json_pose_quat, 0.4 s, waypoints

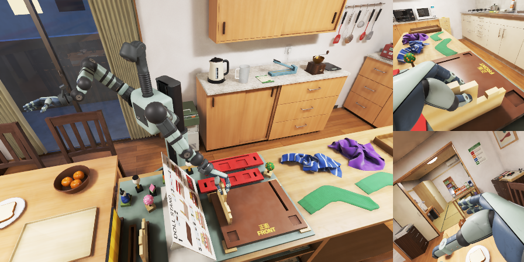R 586 -136 458, 87 49 -8, 49 -87 8, 81, tips 13 -10 103, 18 89 104, 3 90 105, -11 90 102. L 112 670 142, 33 62 -71, 86 -51 -4, 7, tips 13 -26 105, 18 -45 106, 3 -46 105, -10 -45 103. Base. Camera 570 1002 942, -53 -59 -62, -73 69 -3
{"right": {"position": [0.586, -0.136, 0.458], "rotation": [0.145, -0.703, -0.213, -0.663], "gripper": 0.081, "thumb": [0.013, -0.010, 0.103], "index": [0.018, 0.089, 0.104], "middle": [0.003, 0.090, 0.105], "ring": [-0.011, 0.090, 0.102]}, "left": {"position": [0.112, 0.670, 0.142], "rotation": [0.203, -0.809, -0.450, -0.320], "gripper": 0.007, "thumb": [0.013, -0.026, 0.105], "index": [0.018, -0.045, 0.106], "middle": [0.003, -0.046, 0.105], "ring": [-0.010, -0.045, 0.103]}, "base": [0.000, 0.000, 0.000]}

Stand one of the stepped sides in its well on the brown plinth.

{"right": {"position": [0.586, -0.135, 0.458]}, "left": {"position": [0.112, 0.670, 0.133], "gripper": 0.000, "thumb": [0.013, -0.030, 0.104], "index": [0.018, -0.042, 0.105], "middle": [0.003, -0.045, 0.105], "ring": [-0.010, -0.044, 0.103]}}
